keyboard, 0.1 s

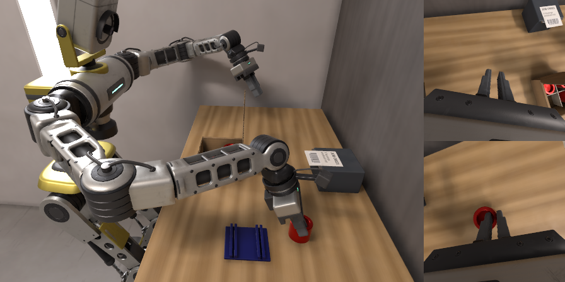R 191 485 438, 42 91 -8, -18 0 -98, 11. L 162 374 975, 49 82 -30, -52 0 -85, 15. Base. Camera 533, -1 51 86, 100 2 0

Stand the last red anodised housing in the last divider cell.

R> a6 r10 w6 x3
